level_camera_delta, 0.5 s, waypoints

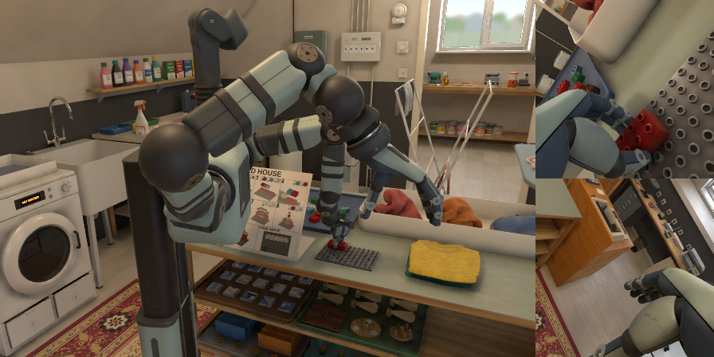R 196 260 598, 0 100 0, 99 0 -12, 81, tips 13 -10 103, 18 89 104, 3 90 105, -11 90 102. L 228 677 1316, -2 100 1, -45 0 -89, 26, tips 12 -18 104, 20 -56 106, 4 -56 104, -8 -36 47. Base. Camera 701, -1 31 95, 100 2 0

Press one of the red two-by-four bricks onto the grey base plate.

R500500500500500500500 L506501497500500500487t501500500i500501500m500501500r500500500 B500500500
